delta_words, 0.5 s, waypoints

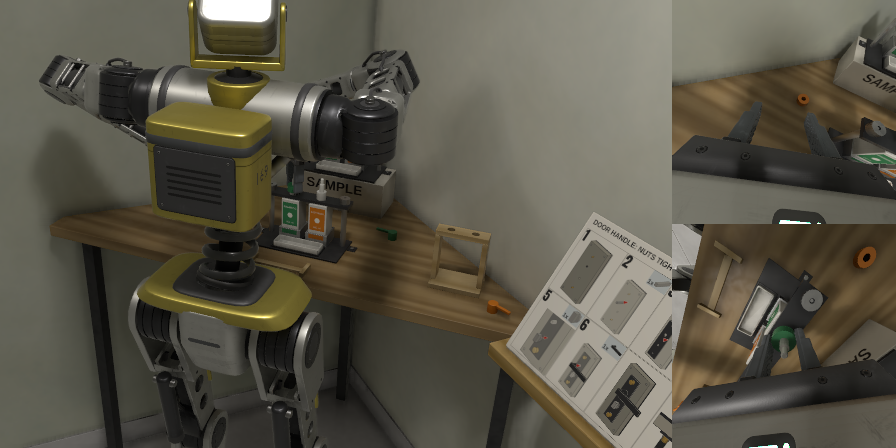R -66 707 1591, 0 100 0, -44 0 90, 31. L -271 709 1606, 7 62 78, 100 0 -9, 60. Base. Camera 848, 2 45 89, 100 -5 0

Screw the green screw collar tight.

R right 0 cw 46 close 30 L right 0 B500500500
